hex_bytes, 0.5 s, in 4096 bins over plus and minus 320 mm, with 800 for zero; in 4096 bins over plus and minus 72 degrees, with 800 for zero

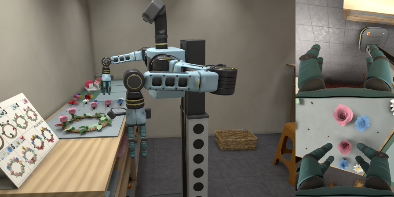R -326 389 1761, -10 99 -4, -35 0 94, 57, tips 19 -37 131, 19 36 131, -19 37 131, -19 -36 131. L -50 355 764, 0 100 0, -7 0 100, 112, tips 19 66 131, 19 -66 131, -19 -66 131, -19 66 131. Base. Camera 513, -1 25 97, 100 5 0

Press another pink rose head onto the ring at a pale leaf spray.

7F98038008008008007CF8008008008008008008008008008008008007FB8057FC8008008000008008008008008008008008008008008008008068137E1
